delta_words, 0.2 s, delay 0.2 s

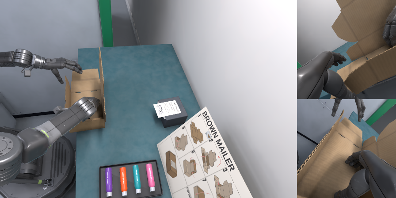R -208 795 506, 0 100 1, -12 -1 99, 80, tips 15 -2 125, 21 93 125, 4 93 124, -13 95 122, -28 95 107. L -336 758 706, 48 88 1, -84 47 -27, 96, tips 15 12 123, 21 -106 124, 4 -106 125, -13 -107 121, -28 -103 103. Base. Camera 1671, 7 79 61, 100 -9 0

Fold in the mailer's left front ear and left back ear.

R left 2 down 8 near 3 tipnear 1 close 15t500503500i500498501m500500501r500500500l500499501 L right 66 down 6 away 11 tipnear 1 ccw 11 tipright 2 close 1t500500500i500500500m500501500r500500500l499499499 B500500500
